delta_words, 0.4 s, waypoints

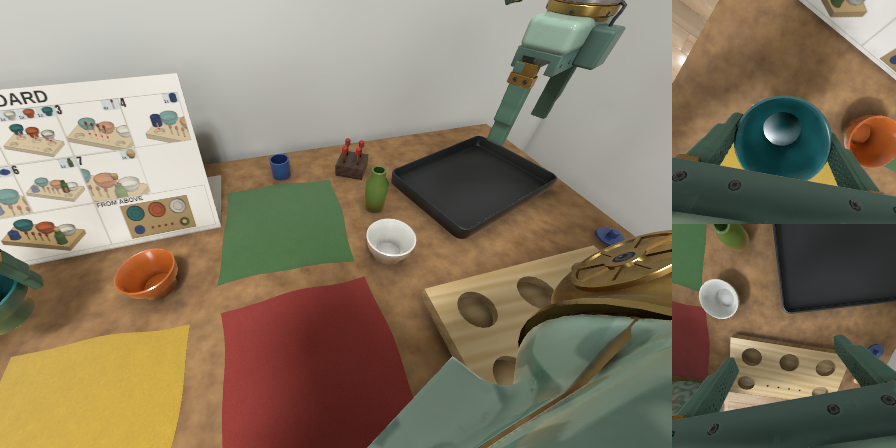R 258 182 364, 0 100 0, 79 0 62, 110. L -451 323 166, -11 98 14, 79 0 61, 91. Base. Head -38 47. Camera 448, 0 73 68, 100 0 0

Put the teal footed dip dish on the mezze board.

R right 0 tipaway 0 L right 100 up 17 near 133 tipaway 0 close 5
